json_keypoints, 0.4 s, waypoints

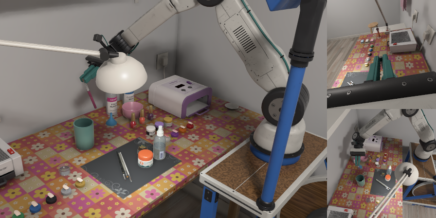R 819 329 269, -16 92 -36, 98 17 0, 8. Camera -125 968 731, 59 -67 -46, -73 -68 4
{"arm": {"points": [838.9, 219.1, 312.8, 805.6, 326.8, 269.3, 833.3, 331.6, 269.2]}}

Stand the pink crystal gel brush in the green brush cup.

{"arm": {"points": [830.2, 272.8, 296.8, 798.0, 380.7, 253.4, 822.9, 385.1, 253.4]}}
